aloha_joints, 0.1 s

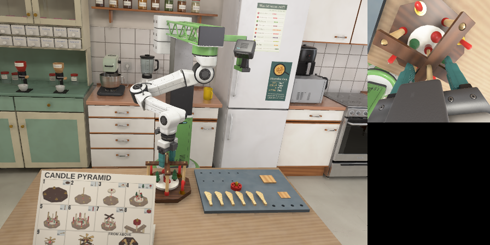R joints 100 73 -108 127 65 -87 -3, 637 -274 152, 1 -1 -100, 55 -83 1, 63. Torso joints 528. Base. Camera 1811 -602 834, -88 30 -36, 30 95 6
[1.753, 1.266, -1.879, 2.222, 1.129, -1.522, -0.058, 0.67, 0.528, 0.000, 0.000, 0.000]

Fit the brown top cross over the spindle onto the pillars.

[1.750, 1.265, -1.877, 2.216, 1.138, -1.522, -0.062, 0.80, 0.529, 0.000, 0.000, 0.000]
